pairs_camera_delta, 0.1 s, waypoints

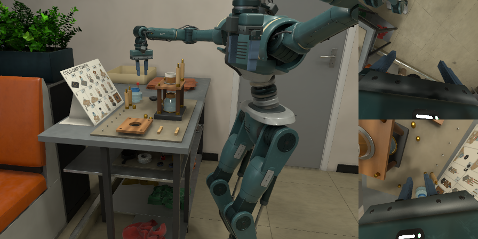R -196 -245 1572, -1 94 33, -90 14 -42, 30. L 164 -151 784, -2 94 34, 23 33 -91, 110. Base. Camera 534, 2 -94 -34

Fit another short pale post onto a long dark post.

R: position x=-49 y=+13 z=+36 rotation rx=+0.3 ry=+9.4 rz=+4.0 | L: position x=+0 y=+0 z=+0 | base forward=+0 left=+0 turn_left=+0.0
